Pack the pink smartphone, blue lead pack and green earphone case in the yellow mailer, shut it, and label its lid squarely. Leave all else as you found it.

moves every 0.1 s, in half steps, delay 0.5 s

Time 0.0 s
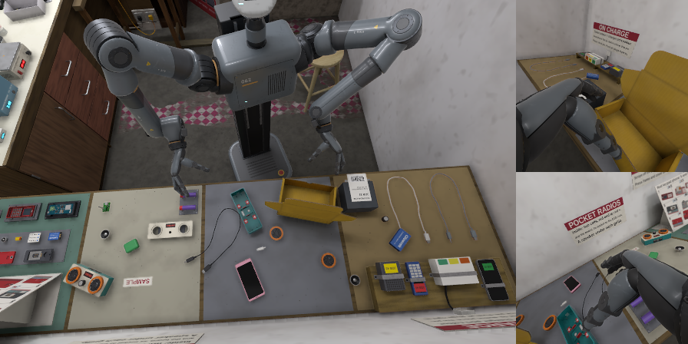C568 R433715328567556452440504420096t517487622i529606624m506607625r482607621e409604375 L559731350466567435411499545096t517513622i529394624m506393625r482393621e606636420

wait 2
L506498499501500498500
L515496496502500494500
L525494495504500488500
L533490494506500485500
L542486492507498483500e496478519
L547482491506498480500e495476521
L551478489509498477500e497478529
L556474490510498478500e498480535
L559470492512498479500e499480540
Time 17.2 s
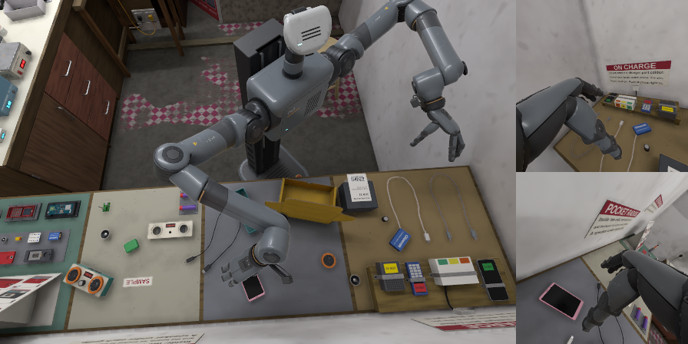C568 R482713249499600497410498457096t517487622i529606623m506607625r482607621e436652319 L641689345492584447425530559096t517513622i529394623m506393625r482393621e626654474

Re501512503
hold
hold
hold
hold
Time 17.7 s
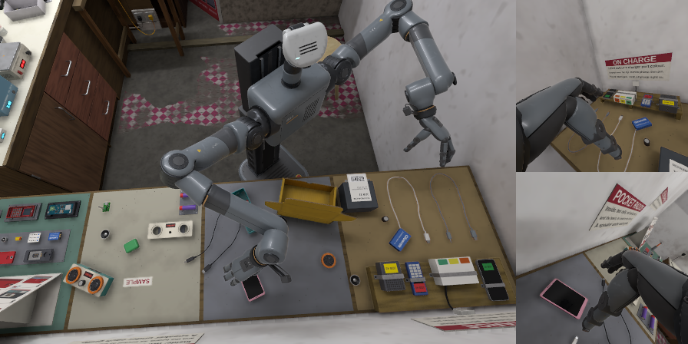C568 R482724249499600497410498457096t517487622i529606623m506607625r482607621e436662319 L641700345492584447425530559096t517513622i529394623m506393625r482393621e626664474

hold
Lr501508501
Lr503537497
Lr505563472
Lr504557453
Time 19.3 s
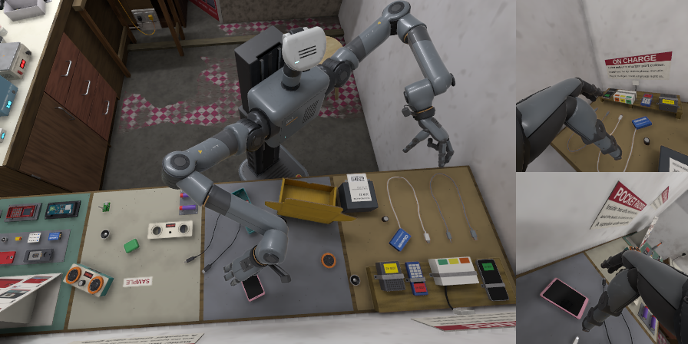C568 R482724249499600497410498457096t517487622i529606623m506607625r482607621e436664319 L641700345492584447425530559096t517513622i529394623m506393625r487460567e626666474

hold
Rr500500494
R500504500t500505501i500496501m500495500 L501504496t500495502i499505501m500506500
R501512498 L501512488502500501500t500489502i499511501m500511500
R501530496i500496501 L504524473503500502500t500489502i499511501m500512500
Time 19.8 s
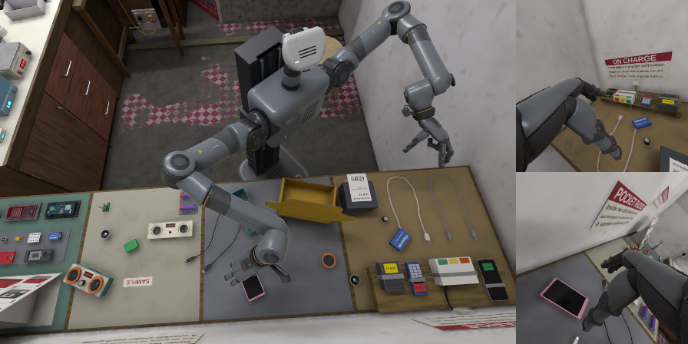C568 R482724249499600497410498457096t517487622i529606623m506607625r487540575e436664319 L641700345492584447425530559096t517513622i529394623m506393625r487460567e626666474

R500550490t500505502i500497501m500499500r500500499 L505542455505502503500m500511500
R499568487t500501501i500499500m500499500 L505556440504502505500t500497500i500505500m500505500
R500580486 L502564431505502506500t500498500m500504500
R499582487 L499568427507502505500t500498500
R498574489i500501500r500500501 L502568426507504505500t500497500
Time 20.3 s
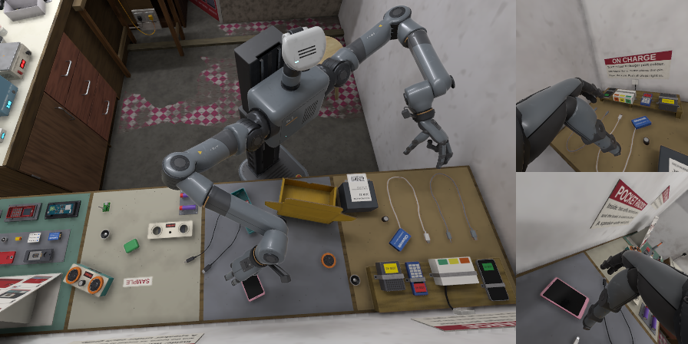C568 R482726249499600497410498457095t517491623i529602624m506603625r487540567e436665319 L641702344492585447425529559088t517506624i528402625m506401625r487460567e628670473

R498556492501500498500 L504568427507504505500t500501500
R502534494 L504568430507502505500t500497500i500503500m500503500r500500499
R501518498 L505568429507502505500t500500499i500501500m500499500
R500508500 L505568429505502506500t500498500i500501500m500501500
L505570429505502506500t500492500i500504500m500503499r500499498
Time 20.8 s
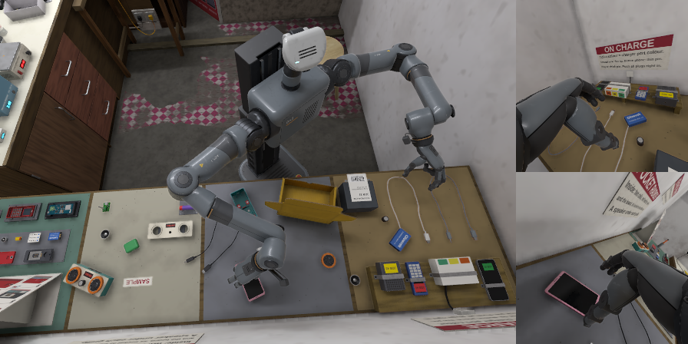C568 R481746245499600498410498457092t517492624i529601625m506602625r487540566e435678314 L643719326486587452425522562075t517500624i528409625m506409625r487460567e641695455

L507570430507500505500t500499500i500499500m500499500r500500501
L508564432505500503500r500500501
L506558439504502505500
L506546453502502504500m500499500
L506530470501500503500
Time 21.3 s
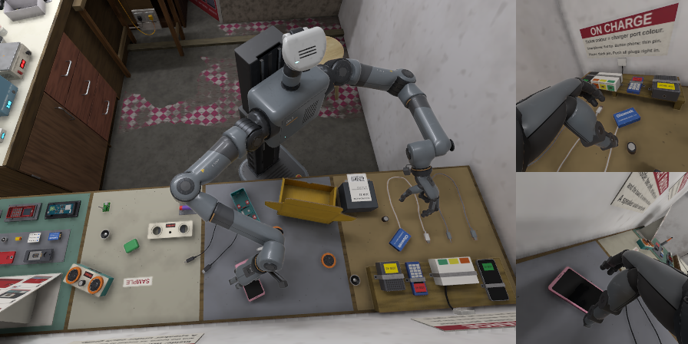C568 R482753244499600498410499457093t517492624i529601625m506602625r487540567e435685312 L644738307479589459426513566071t517498624i527410625m506410625r487460566e642708433

L506516485502498501500
L503504495
hold
L502500501
hold
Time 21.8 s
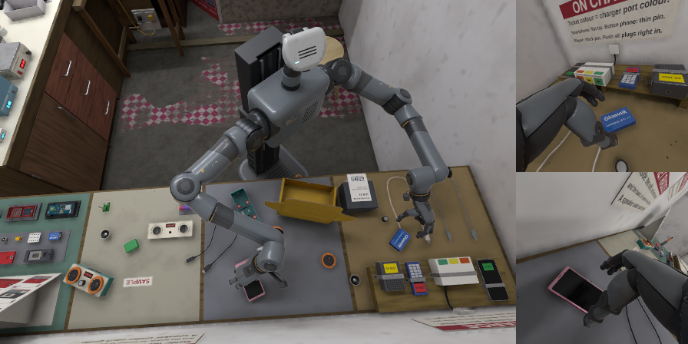C568 R481753244499600498410499457093t517492624i529601625m506602625r487540567e435685312 L645753291475590464427506568071t517497624i528410625m506409625r487460567e637714415

hold
hold
L502498501
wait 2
L502500501
hold
R500500500 L500502500
R499508497 L499508494e493512495
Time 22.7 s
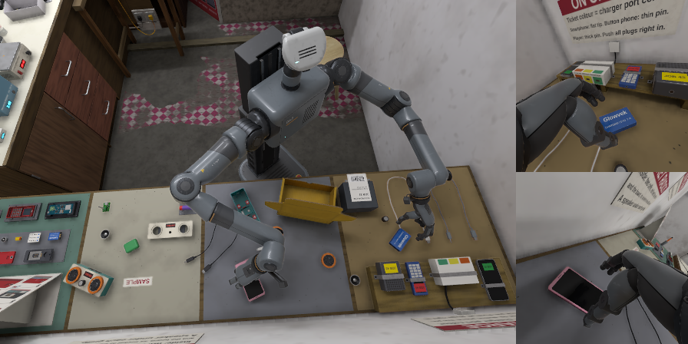C568 R482753244499600498410499457093t517492624i529601625m506602625r487540567e435685312 L646755290475590464426506567071t517497624i528410625m506409625r487460567e637715412

R499520494 L498518489
R501536491500502500500 L495530482
R502546489 L496540478
R502544489 L492540480
R500540493 L493534485
R501534496 L492530487
R501534498 L492530490
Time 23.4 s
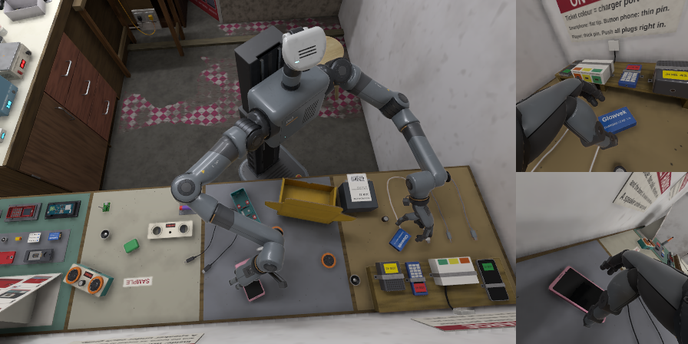C568 R481756244499600498409499458093t517492624i529601625m506602625r487540567e436687311 L646757288475590464426506567071t517497624i528410625m506409624r487460567e635717411

R502528497 L491526492
R502524497 L495520494
R501512498 L496510495
L498506499
Lt499500500
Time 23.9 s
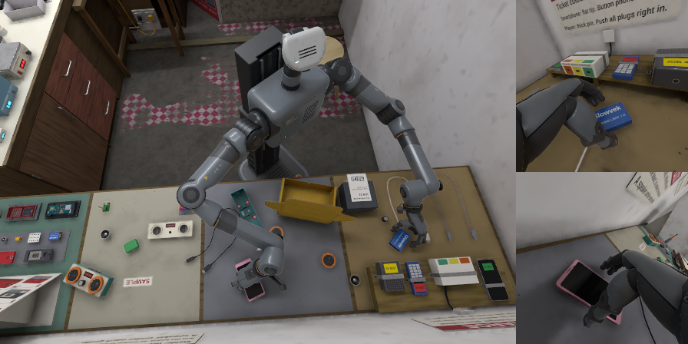C568 R482767241499600498409499458093t517492624i529601625m506602625r487540567e437696309 L644767283474590464426506567071t517497624i528410625m506409624r487460567e632720406

hold
Rt500503500i500497500m500496501 Lt499497500i500502500m500503500
Rt500509500i499492500m500491500 L500504500t500491500i499508500m500509500
R500508500t500512500i499489500m500487500 Lt500488500i499512500m500512500
Rt500511500i499489500 Lt500488500i499511500m500512500
Rt500512500i499490500m500487501 Lt500489500i499512500m500512500
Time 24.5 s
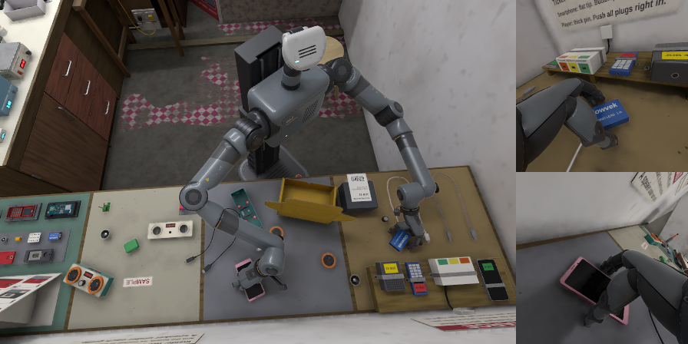C568 R482770241499600498409498458093t517492624i529601625m506602624r487540567e438700309 L643770282474590464426506567071t517497624i528410625m506409624r487460567e631721404

Rt500509500i500496500 L500504500500500500500t500490500i499507500m500512500
Ri500499500m500497501r500500499 Lt500499500i500501500m500499500
Rt501513501i500496500m500495500r500500497 Lt501493499i500503499m500500499r500500498
Rt501517500i499492500m500494500 Lt501486498i500506499m500502499r500500497
Rr500500497 Lt501486498m500505499
Rt501517500i499490500m500492500r500500497 Lt501484498i499510499m500508499r500500497
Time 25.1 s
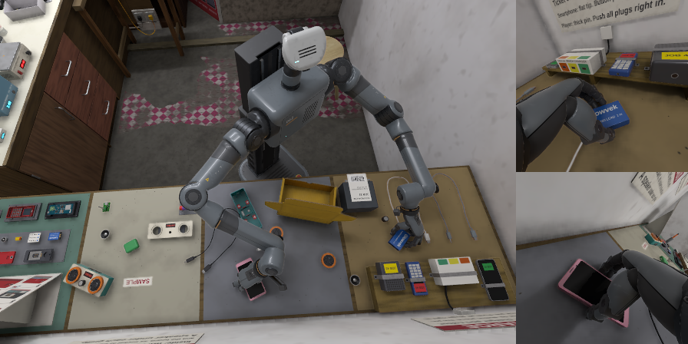C568 R482770241499600498409498458071t517502623i527588625m506592624r487540567e438699309 L643770282475590464426506567048t517485624i526422625m506421624r487460567e631721404

Rr500500497 Li499511499m500509499r500500497
Rr500500497
Li499511498r500500497
Rt502517499r500500497
hold
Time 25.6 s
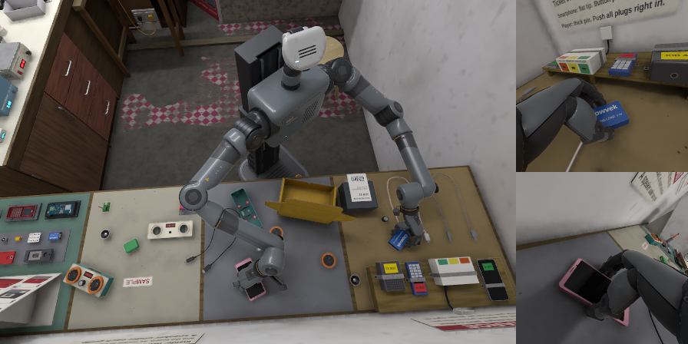C568 R482770241499600498409498458067t516505624i527589625m506590624r487540564e438699309 L643770282475590464426507567046t517484624i526422625m506421624r487460564e631721404

Lt501484497m500507498r500499497
Rr500501498
hold
hold
R500498500r500501499 L500492500i499509499r500499499
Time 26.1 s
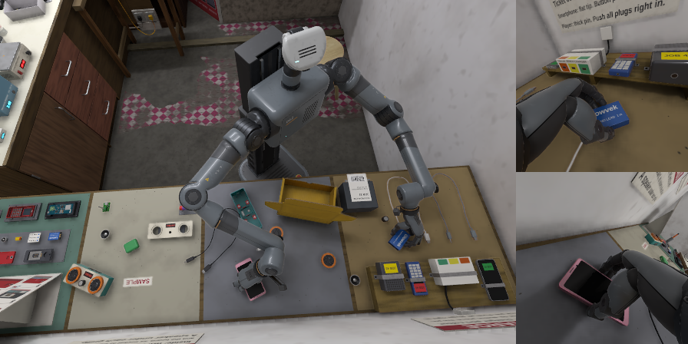C568 R482770241499600498409498458067t516505624i527588625m506589624r487540559e438699309 L643770282475590464426507567044t517484624i526423625m506423625r487460560e631721404

R500484500 L500478500
R500464500 L502460501
R499446502 L503444507
R502426504498498499500 L504424512
R507410505497496501500 L505410521498500499500
R522402508494486501500 L505404535497500498500e526472537
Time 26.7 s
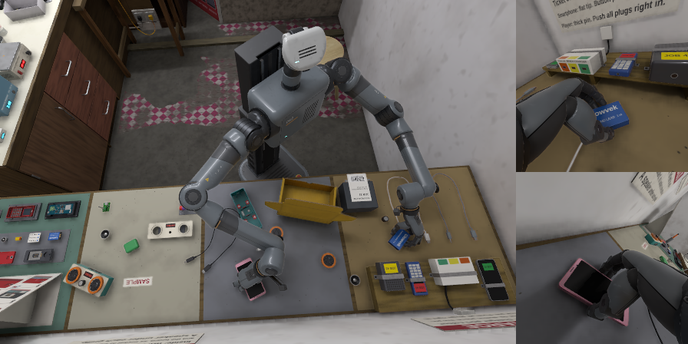C568 R482770241499600498409498458067t516506624i527588625m506589625r487542557e438699309 L643769282475590464426506567044t516484623i526423625m506423624r487458557e631721404

R538406512493476500500 L504410551495498494500
R547414516489472498500 L502416564494498491500
R552422516488468499500 L498420569493498493500
R555426516488466499500 L497422571493498493500
R556428514488466499500 L497424571492498490500
